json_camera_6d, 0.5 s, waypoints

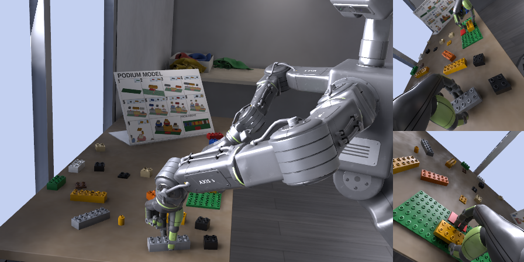R 48 148 1403, -7 96 26, -99 -9 7, 36, tips 15 21 124, 23 72 125, 6 72 125, -10 43 57, -22 41 51. L -63 250 1055, -6 96 28, 23 29 -93, 35, tips 15 -22 125, 23 -71 126, 7 -72 125, -10 -40 66, -21 -39 59. Base. Camera 1293, 6 -96 -27
{"right": {"position": [0.048, 0.148, 1.403], "rotation": [-0.088, 0.256, -0.963, -0.994, -0.092, 0.066], "gripper": 0.036, "thumb": [0.015, 0.021, 0.124], "index": [0.023, 0.072, 0.125], "middle": [0.006, 0.072, 0.125], "ring": [-0.010, 0.043, 0.057], "little": [-0.022, 0.041, 0.051]}, "left": {"position": [-0.063, 0.250, 1.055], "rotation": [0.971, -0.008, 0.240, 0.232, 0.289, -0.929], "gripper": 0.035, "thumb": [0.015, -0.022, 0.125], "index": [0.023, -0.071, 0.126], "middle": [0.007, -0.072, 0.125], "ring": [-0.010, -0.040, 0.066], "little": [-0.021, -0.039, 0.059]}, "base": [0.000, 0.000, 0.000]}

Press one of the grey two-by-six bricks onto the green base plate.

{"right": {"position": [-0.016, 0.083, 1.413], "rotation": [0.168, 0.273, -0.947, -0.984, -0.016, -0.179], "gripper": 0.045, "thumb": [0.015, 0.017, 0.124], "index": [0.023, 0.077, 0.125], "middle": [0.006, 0.077, 0.125], "ring": [-0.010, 0.041, 0.063], "little": [-0.021, 0.040, 0.058]}, "left": {"position": [-0.063, 0.250, 1.055], "rotation": [0.970, -0.008, 0.242, 0.234, 0.290, -0.928], "gripper": 0.014, "thumb": [0.015, -0.023, 0.124], "index": [0.023, -0.066, 0.126], "middle": [0.007, -0.065, 0.126], "ring": [-0.010, -0.041, 0.065], "little": [-0.021, -0.039, 0.059]}, "base": [0.000, 0.000, 0.000]}
